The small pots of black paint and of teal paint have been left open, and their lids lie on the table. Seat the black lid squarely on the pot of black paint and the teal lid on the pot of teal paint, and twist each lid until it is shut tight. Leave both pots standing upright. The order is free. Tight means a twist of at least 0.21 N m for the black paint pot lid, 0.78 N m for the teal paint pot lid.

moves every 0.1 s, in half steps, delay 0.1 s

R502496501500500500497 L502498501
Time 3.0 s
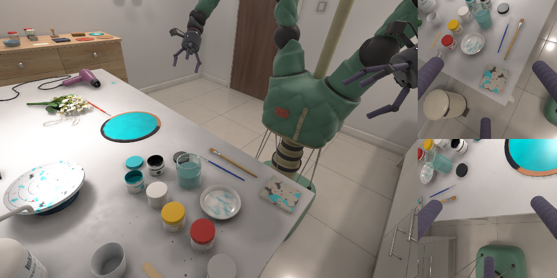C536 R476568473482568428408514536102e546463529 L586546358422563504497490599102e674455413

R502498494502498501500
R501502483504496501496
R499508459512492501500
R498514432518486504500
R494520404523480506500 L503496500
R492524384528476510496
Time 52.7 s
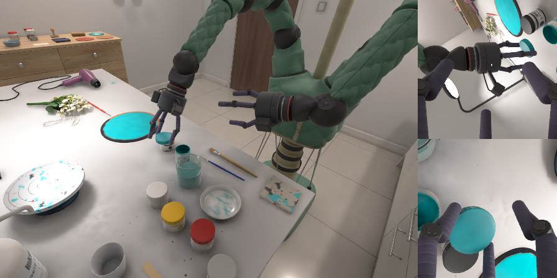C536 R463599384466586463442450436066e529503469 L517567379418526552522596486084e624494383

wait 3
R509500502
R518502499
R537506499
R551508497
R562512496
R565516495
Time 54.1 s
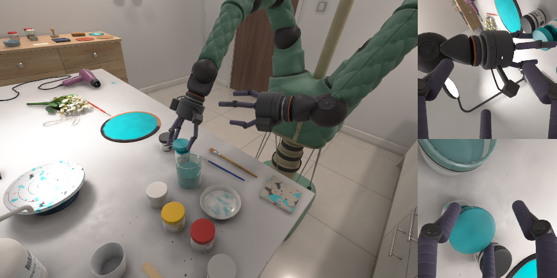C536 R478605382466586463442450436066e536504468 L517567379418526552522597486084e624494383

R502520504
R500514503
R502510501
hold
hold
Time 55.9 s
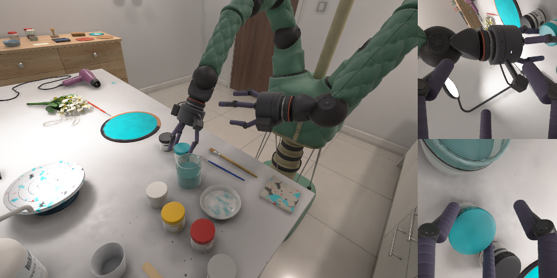C536 R478610382467587463442450435078e535507468 L517567379418526552522596486084e624494383

R503492502 L502494504
R505488504 L502488504
R506482505500498500500 L502478501
R510468510502496501500 L502462501
R513458513505490504500 L502446501
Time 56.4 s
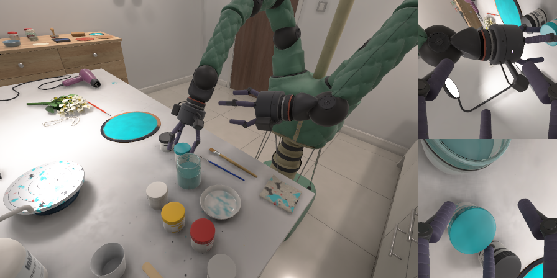C536 R479608383467587463443450435078e536505469 L517565379418526551522597486084e625493384

R513452516511476511500 L502438501
R513458516519456518500 L503436502
R509468512530432526500 L500448503
R505478507540410534500 L500460503
R503488502547396537500 L502476501
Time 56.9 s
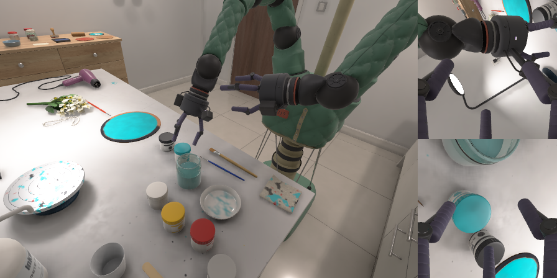C536 R481600385467587464470454417078e536497471 L517554379418526551522596486084e627486387

R502492501550388540500 L502488501
R502494501550384540500
R500494503550382537500
R500494503550382534500
R500494503548380533500
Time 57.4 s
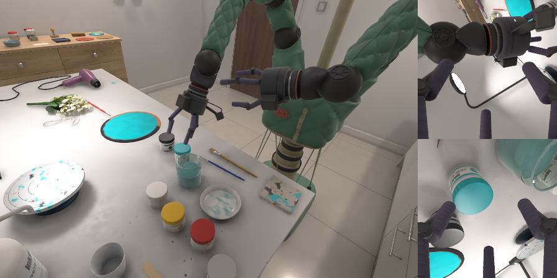C536 R481599385469590470553490416078e532493467 L517552379418526551522596486084e628486387

R503494502548380530500
R503494502545378528500
R503492502544378525500
R500494503543378523500
R500494503542378521500
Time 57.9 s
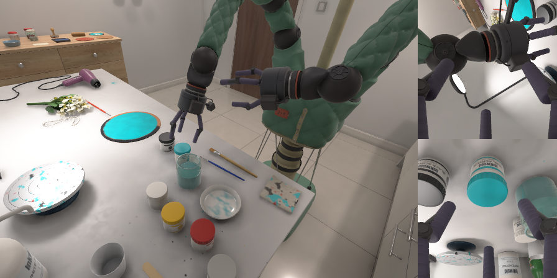C536 R481598386474594476597524490078e530491464 L517552379418526551522596486084e628486387

R502494501539378518497
R502494501536380516497
R503494502533380513497
R503494502531380512500
R503494502531378509500
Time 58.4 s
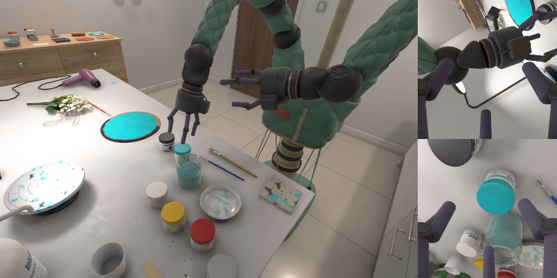C536 R481598386481597482563526574075e528491462 L517552379418526551522596486084e628486387

R502494501529380505500
R502498501529382502500
R500502500527398495500
R500508500524418489500
R500510500521446486500
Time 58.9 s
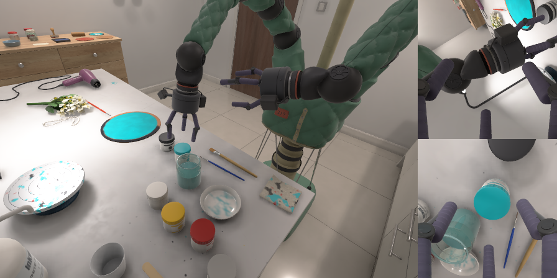C536 R481598386491599491486508599075e526496457 L517552379418526551522596486084e628486387

R500510500517470485500
R500506500510488490500
hold
hold
R502496501500500500500
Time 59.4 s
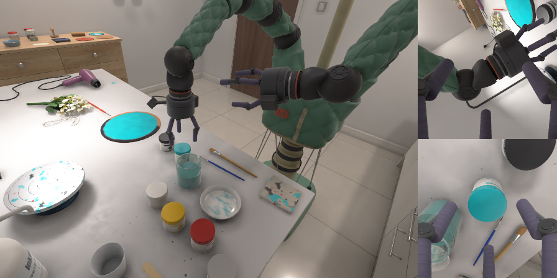C536 R481600385500600500468500595075e525503453 L517552379418526551522596486084e628486387

hold
R502498501
R502500501
R500506503
R500516503
R500530503
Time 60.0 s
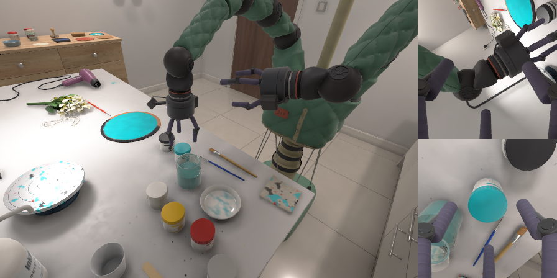C536 R481601385500600500468500595075e524504453 L517552379418526552522597486084e628486387

R502540501
R502542501
R502538501
R502528501
R502518501
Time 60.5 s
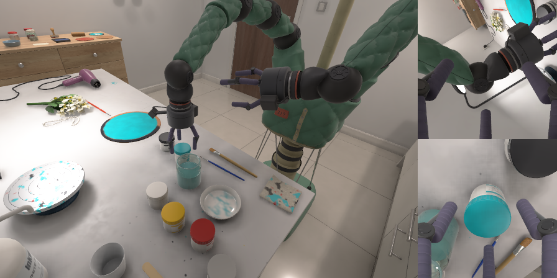C536 R481610385500600500468500595075e523509451 L517552379418526552522596486084e628486387

hold
hold
hold
R500496503500500500461
hold
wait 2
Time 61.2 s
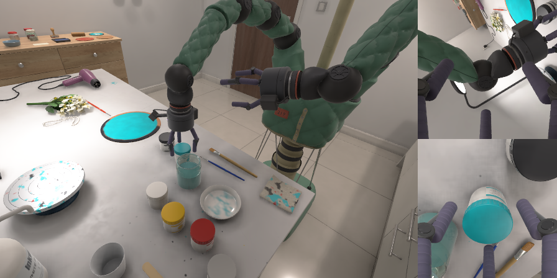C536 R480611385500600500468500595075e523510451 L517552379418526552522597486084e628486387

hold
hold
hold
hold
R503508502500516500500 L501508498
R505518504500536500500 L501522496500498500500
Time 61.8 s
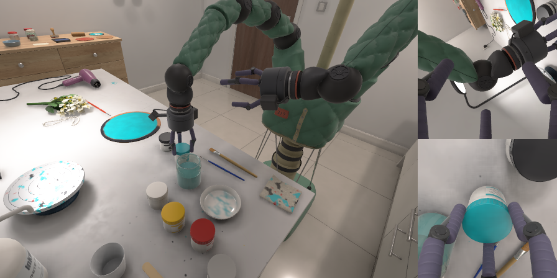C536 R480611385500600500468500595056e523510451 L517552379418526552522597486084e628486387

R505520504500574500500 L499548489500496500500
R505520504500608500500 L496572482498492499500
R505520504500632500500 L493598477498492499500
R505518504500640500500 L493614474498490499500
R505518504500644500500 L492624471500490500500
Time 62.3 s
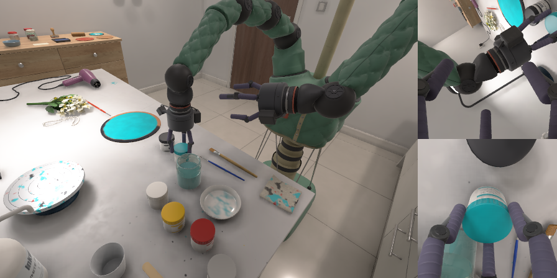C536 R480611385500600500532500595056e523510451 L516565376417527548523596486084e624495382

R505518504500644500500 L494626469500490500500
R505518504500644500500 L494616472500492500500
R505518504500644500500 L494600475500494500500
R505518504500644500500 L496574482499494502500
R505518504500644500500 L497550488
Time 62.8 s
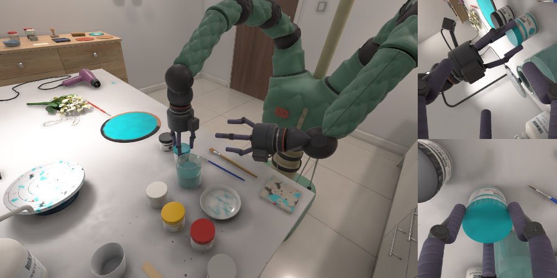C536 R480611385500600500598500521056e524511451 L515590370414526544524596488084e618513377

R505518504500644500500 L499526494
R505516504500644500500 L498510499500498500500
R505516504500644500500
R506516505500644500500
R506516505500646500500
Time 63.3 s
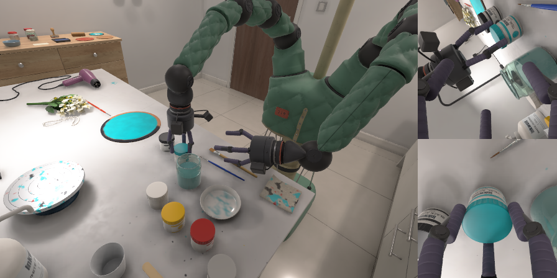C536 R480611385500600500567500426056e524512451 L514595369413526543523597488084e618516376

R505516504500646500500 L502496501
R505516504500644500500
R505516504500644500500
R506516505500644500500
R506514505500638500500
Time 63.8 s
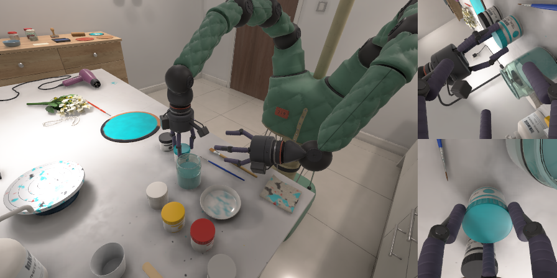C536 R480612385500600500469500405056e524512451 L514595369413526542523597488084e618516376

R506514505500598500500
hold
R506514505500518500500
R505514504
hold
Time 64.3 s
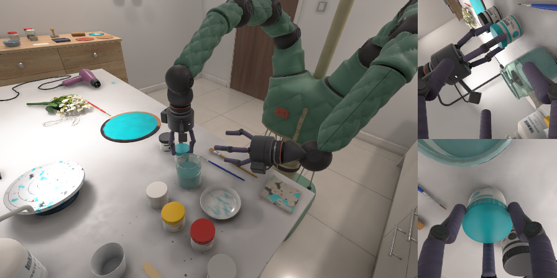C536 R480612385500600500425500434056e525513452 L514595369413526542523597488084e618516376

R505514504
R505512504 L498498503
R505508504 L491498505
R503496502 L481498511
R503478502 L469496516
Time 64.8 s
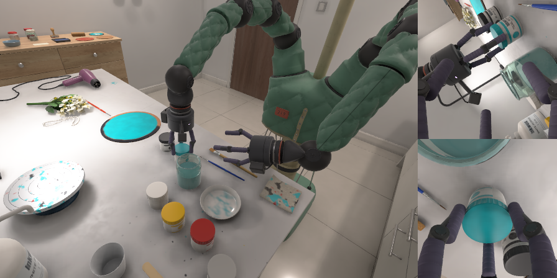C536 R480612385500600500424500435056e525512452 L513595369413526543523597488084e617516376

R503452502 L459496523
R500420500 L449494529
R500400500 L444496532
R500390500 L441498533500500500500
R502394501 L438498533
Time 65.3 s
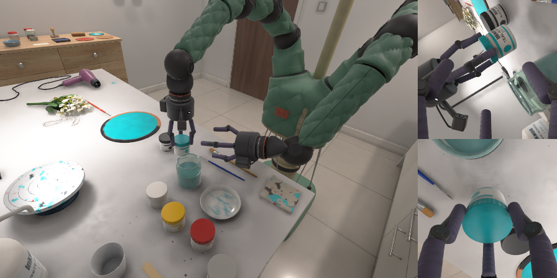C536 R480597385499600500424499435056e526504454 L502595375413526543523597488084e610518379

R503404502 L436496533
R503424502 L434498535500500500497
R502444501 L434496535
R500466503 L437498534500498500496
R502482501 L442496531
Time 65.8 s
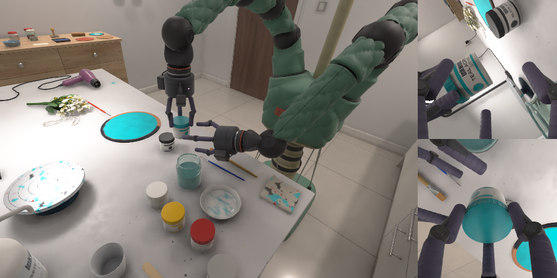C536 R480582385500600500424500434056e528497456 L488596382414526543523597489084e601522384

L452496526
L467496520
L480496512
hold
L499496502499500502460
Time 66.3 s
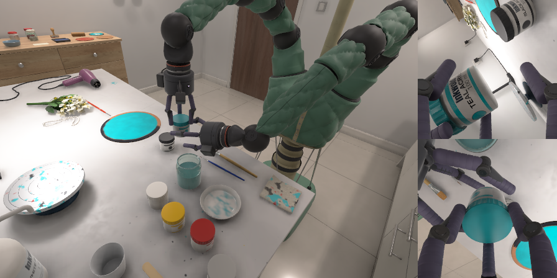C536 R480582385500600500424500434056e528497456 L481596385413526542524597489080e596524387

L502496501499500502460
L500496503500500500463
hold
L502496501500500500500
hold
R503496502500516500500
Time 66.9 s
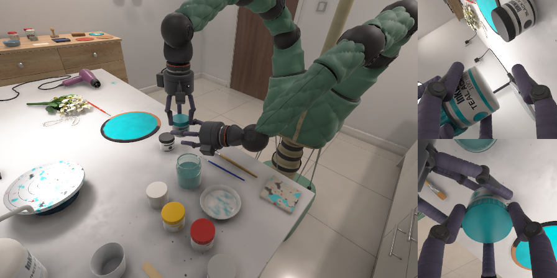C536 R480582385500600500424500434056e528497456 L480595385413526543523597489062e596524387

R503496502500542500500
R503496502500566500500
R502496501500582500500
R502496501500586500500
R502496501500582500500
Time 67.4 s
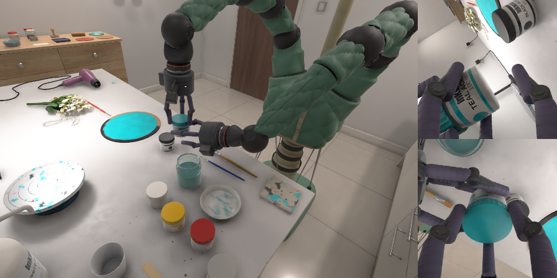C536 R481582386500600500407500464056e528497456 L481595386415526545523597488063e596525387

R499494502500576500500
R498494503500566500500
R499494502500550500500
R499494502499534502500e495502496
hold
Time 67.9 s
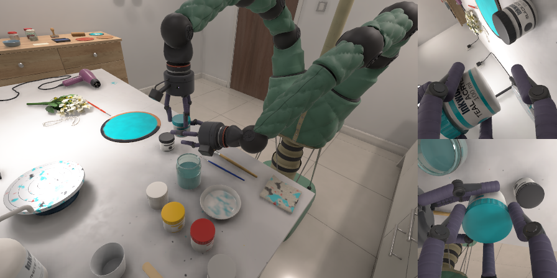C536 R481582385501600500400501505055e528497456 L480595386415526546523596487061e595525386

hold
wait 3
L501498498502490501523
hold
hold
L501496498500490500500
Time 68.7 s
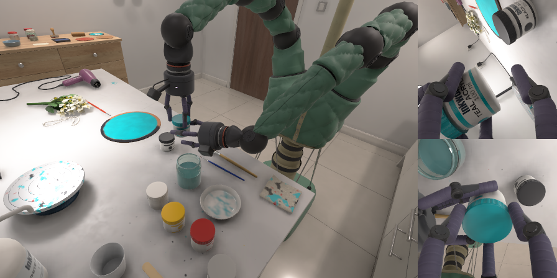C536 R480582385500600500401500511055e528496456 L480596386415526546523597488065e596525387

hold
hold
hold
L510496497
L519496492
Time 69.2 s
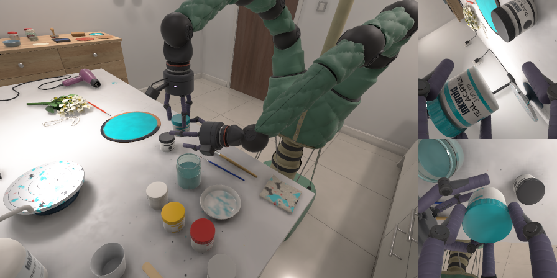C536 R480582386500600500401500513055e528496456 L480595385413526543523597489084e596524387

L539496483
L557496473
R502506501 L577496464
R503520500 L586494459
R503548502 L594488455
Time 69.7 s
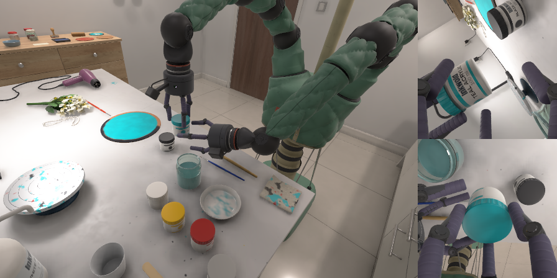C536 R480582385500600500401500513055e528497456 L490595381413526542523597489084e604520383

R503572502 L597486454
R503594502 L594482455
R502602501 L592482458
R502598501 L573482466
R500582503 L555486475
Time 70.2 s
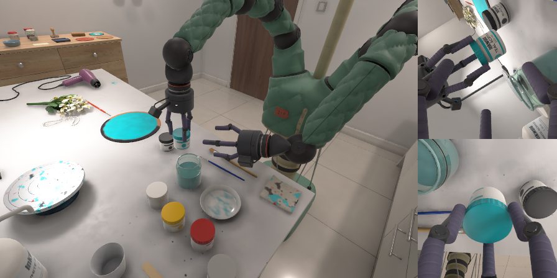C536 R480600385500600500401500513055e526507453 L510593371413526542523597489084e617514377

R502560501 L531490489
R502540501
R502522501
R503514502500500500516 L502498501
hold
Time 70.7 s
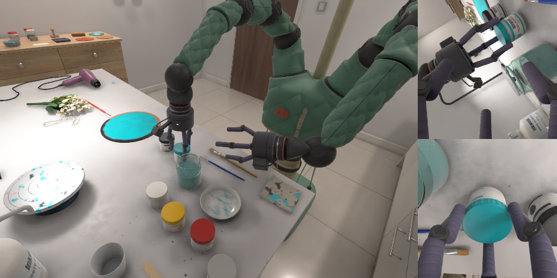C536 R480611385500600500401500513055e525512452 L515592368413526543523597489084e619513377

hold
hold
L502496501
hold
hold
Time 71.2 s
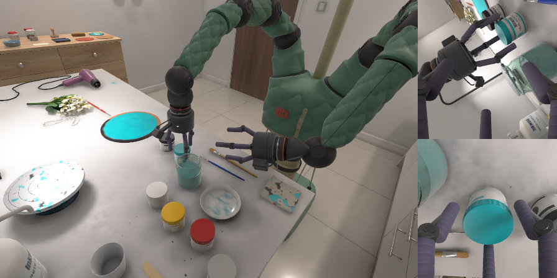C536 R481612385500600500401500512072e525513452 L515592368413526543523597489084e619513376

hold
hold
R500490503
R500482503
R500464503499498502500
R503450505498496503505
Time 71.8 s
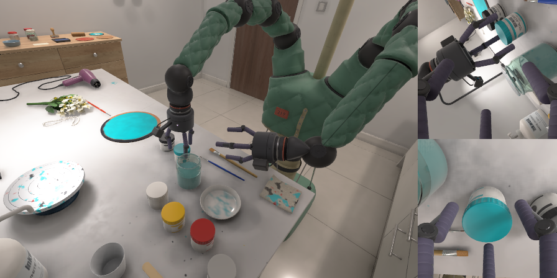C536 R480610386500600500401500512072e525511452 L515592368413526543523597489084e619513376

R504432514494492508500
R505418522487486513511
R506408535481476521500
R508406545476470527509
R513414548475468529500
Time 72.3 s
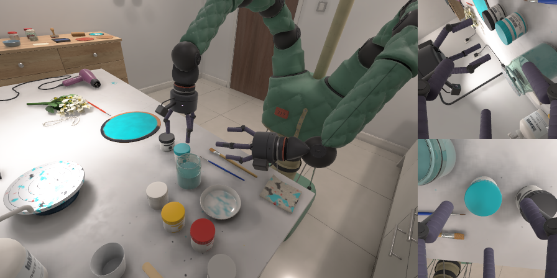C536 R481594390489599489401489501088e528493464 L515592368413526543523597489084e619513376

R512424546478470528500
R510444536483478522500
R504460524490484515500
R503478512494492508500
R502488504498496503503
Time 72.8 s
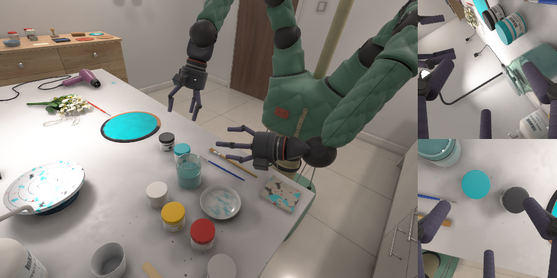C536 R483583397477594475404473487088e534479477 L515592368413526543523597489084e619513376

hold
hold
hold
hold
hold
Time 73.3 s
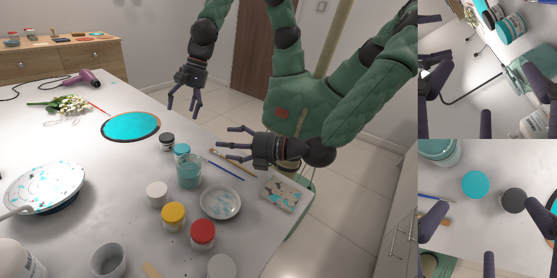C536 R483583397477594474405473487091e534479478 L515592368413526543523597489084e619513376

hold
hold
hold
hold
hold
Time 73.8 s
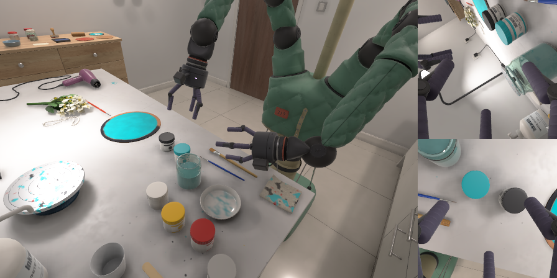C536 R483583397477594474405473487091e534479478 L515592368413526543523597489084e619513376

done
